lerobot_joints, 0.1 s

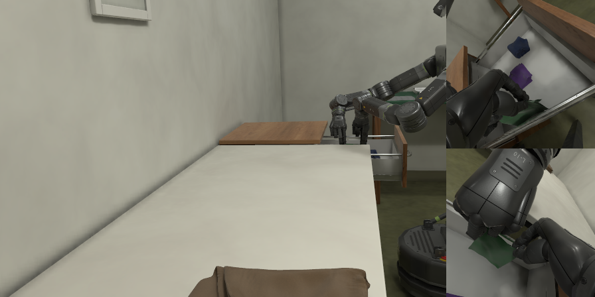R joints 66 12 -71 62 97 -58 -55, 525 58 762, -5 13 -99, 1 99 13, 0, tips 15 37 126, 25 50 126, 7 51 126, -11 43 56, -22 42 51. L joints 53 32 -61 101 70 -72 -36, 430 60 763, 7 12 -99, 1 99 12, 0, tips 15 -36 126, 24 -48 125, 8 -50 127, -10 -43 56, -22 -42 51. Torso joints 243. Base. Camera 464 2213 1227, 29 -93 -21, -96 -28 -7
{"right_j1.pos": 66.1, "right_j2.pos": 12.4, "right_j3.pos": -70.9, "right_j4.pos": 61.7, "right_j5.pos": 96.6, "right_j6.pos": -58.5, "right_j7.pos": -54.7, "right_grip.pos": 0, "right_thumb_x.pos": 15.5, "right_thumb_y.pos": 36.5, "right_thumb_z.pos": 125.9, "right_index_x.pos": 24.7, "right_index_y.pos": 49.6, "right_index_z.pos": 125.5, "right_middle_x.pos": 6.9, "right_middle_y.pos": 51.1, "right_middle_z.pos": 126.5, "right_ring_x.pos": -10.5, "right_ring_y.pos": 42.9, "right_ring_z.pos": 55.7, "right_little_x.pos": -22.1, "right_little_y.pos": 41.9, "right_little_z.pos": 51.0, "left_j1.pos": 52.9, "left_j2.pos": 32.2, "left_j3.pos": -61.2, "left_j4.pos": 101.3, "left_j5.pos": 70.0, "left_j6.pos": -72.0, "left_j7.pos": -36.0, "left_grip.pos": 0, "left_thumb_x.pos": 14.7, "left_thumb_y.pos": -36.2, "left_thumb_z.pos": 125.6, "left_index_x.pos": 24.3, "left_index_y.pos": -48.0, "left_index_z.pos": 125.0, "left_middle_x.pos": 7.8, "left_middle_y.pos": -49.8, "left_middle_z.pos": 127.1, "left_ring_x.pos": -10.4, "left_ring_y.pos": -42.6, "left_ring_z.pos": 56.0, "left_little_x.pos": -21.7, "left_little_y.pos": -41.6, "left_little_z.pos": 50.5, "t1.pos": 243.1, "forward.pos": 0.0, "left.pos": 0.0, "turn_left.pos": 0.0}

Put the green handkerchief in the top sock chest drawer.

{"right_j1.pos": 63.5, "right_j2.pos": 10.9, "right_j3.pos": -69.5, "right_j4.pos": 58.3, "right_j5.pos": 97.8, "right_j6.pos": -57.1, "right_j7.pos": -59.5, "right_grip.pos": 0, "right_thumb_x.pos": 15.8, "right_thumb_y.pos": 54.6, "right_thumb_z.pos": 120.1, "right_index_x.pos": 22.0, "right_index_y.pos": 41.9, "right_index_z.pos": 122.6, "right_middle_x.pos": 5.8, "right_middle_y.pos": 43.2, "right_middle_z.pos": 122.6, "right_ring_x.pos": -10.7, "right_ring_y.pos": 43.2, "right_ring_z.pos": 55.4, "right_little_x.pos": -21.7, "right_little_y.pos": 41.8, "right_little_z.pos": 51.0, "left_j1.pos": 52.0, "left_j2.pos": 31.8, "left_j3.pos": -62.8, "left_j4.pos": 99.8, "left_j5.pos": 67.5, "left_j6.pos": -71.6, "left_j7.pos": -36.3, "left_grip.pos": 1, "left_thumb_x.pos": 16.7, "left_thumb_y.pos": -53.8, "left_thumb_z.pos": 119.7, "left_index_x.pos": 22.4, "left_index_y.pos": -43.3, "left_index_z.pos": 123.4, "left_middle_x.pos": 5.9, "left_middle_y.pos": -41.3, "left_middle_z.pos": 122.6, "left_ring_x.pos": -10.6, "left_ring_y.pos": -42.3, "left_ring_z.pos": 56.1, "left_little_x.pos": -20.9, "left_little_y.pos": -40.8, "left_little_z.pos": 51.0, "t1.pos": 243.1, "forward.pos": 0.0, "left.pos": 0.2, "turn_left.pos": 0.0}
